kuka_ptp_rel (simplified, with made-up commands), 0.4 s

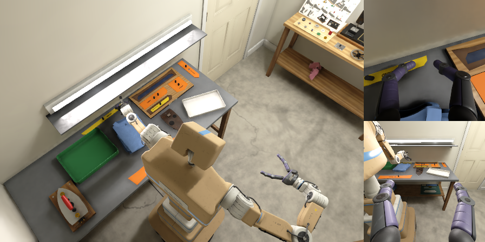R joints 36 72 -29 94 -58 59 132, 368 -282 332, 10 98 -17, 99 -10 -4, 126, tips 0 -74 146, 0 74 147. L joints 11 14 81 86 -7 -52 80, 190 810 75, 28 71 -64, 93 -37 0, 38, tips 0 28 145, 0 -27 146. Torso joints 539. Base. Camera -353 -266 1684, 39 34 -86, 66 -76 0

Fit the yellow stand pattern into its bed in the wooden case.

L: PTP_REL {A1 -1.16, A2 1.38, A3 -6.14, A4 -1.86, A5 22.25, A6 4.37, A7 -0.69}
L: GRIP(37.7)
